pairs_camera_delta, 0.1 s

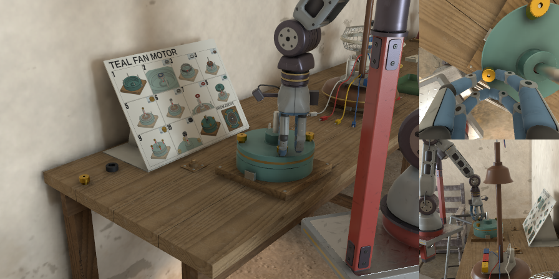R 184 17 1081, 1 93 38, 11 -38 92, 17, tips 18 -17 146, 18 16 146, -18 5 142, -18 -5 142. Base. Camera 530, 0 -93 -38

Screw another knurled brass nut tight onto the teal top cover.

position x=-6 y=+2 z=-8 rotation rx=+0.2 ry=+28.0 rz=+12.1 grip=-15 thumb thumb_x=+1 thumb_y=+23 thumb_z=-11 index index_x=-1 index_y=-30 index_z=-15 middle middle_x=+0 middle_y=-17 middle_z=-9 ring ring_x=+0 ring_y=+17 ring_z=-9 | base forward=+0 left=+0 turn_left=+0.0
